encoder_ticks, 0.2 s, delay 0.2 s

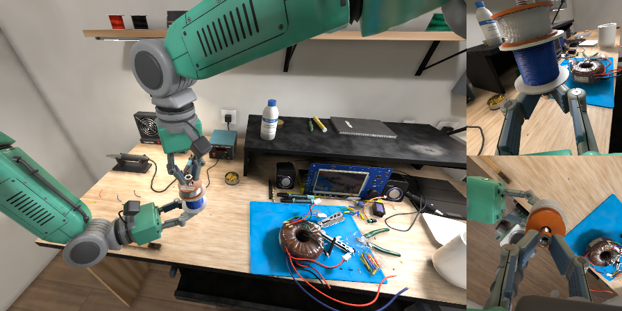R joints 133 -16 61 78 -36 -68 40, 409 139 265, -1 0 -100, 52 -86 0, 16. L joints 114 35 13 132 -79 67 -23, 407 144 159, 50 -87 0, -87 -50 1, 10. Torso joints 261. Base. Camera 131 13 531, 81 8 -59, 10 -99 0
3559,1869,2740,2931,1637,1272,2499,16,3344,2450,2192,3548,1148,2810,1790,10,261,0,0,2048

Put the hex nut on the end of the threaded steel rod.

3558,1866,2738,2931,1636,1275,3062,0,3342,2450,2192,3548,1147,2812,1784,0,262,0,0,2048
